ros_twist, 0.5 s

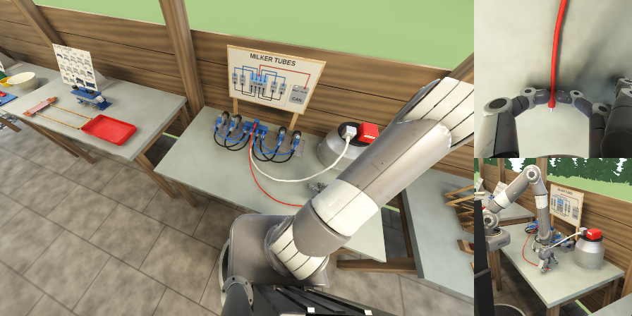R 296 -292 11, 2 -4 -100, 99 12 2, 5, tips 0 -17 156, 30 115 165, 0 12 158, -30 114 165. Base. Head 2 56. Camera 11 158 863, 56 2 -83, 3 -100 0

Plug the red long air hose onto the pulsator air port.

twist: {linear: {x: 0.001, y: 0.001, z: 0.056}, angular: {x: 0.00, y: 0.00, z: 0.00}}
gripper: {position: 0.000}
thumb: {thumb_x: 0.000, thumb_y: 0.002, thumb_z: 0.000}
index: {index_x: 0.000, index_y: -0.025, index_z: 0.015}
middle: {middle_x: 0.000, middle_y: 0.000, middle_z: 0.000}
ring: {ring_x: 0.000, ring_y: -0.025, ring_z: 0.014}
cmd_vel: {linear: {x: 0.000, y: 0.000}, angular: {z: 0.000}}
head: {pan: 0.00, tilt: 0.00}
